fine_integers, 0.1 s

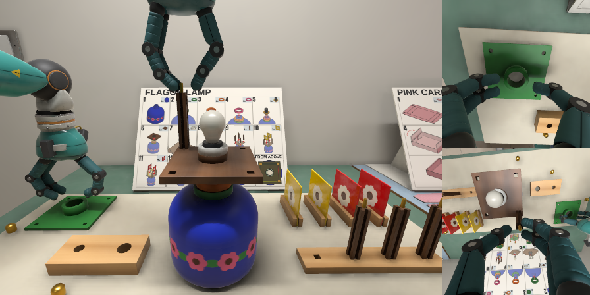R 527 53 284, 1 0 -100, 2 100 0, 15, tips 0 -17 145, 12 16 147, -12 15 146. L 599 313 50, 0 0 -100, 0 -100 0, 48, tips 0 34 130, 12 -32 131, -12 -32 131. Base. Head 0 17. Camera 199 0 282, 96 0 -30, 0 -100 0
52710,5278,28383,323,31360,37,1528,0,-1658,14500,1151,1625,14669,-1152,1536,14619,59948,31297,4962,-31399,-59,63,4829,0,3357,13004,1151,-3160,13081,-1152,-3203,13093,0,0,0,1,2999

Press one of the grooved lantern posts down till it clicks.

52710,5278,28283,186,31361,37,1069,0,-1258,14600,1152,1125,14669,-1152,1136,14719,59941,31296,4932,-31401,-58,69,4851,0,3377,13028,1152,-3169,13072,-1151,-3193,13097,-2,-6,-1,-2,2999
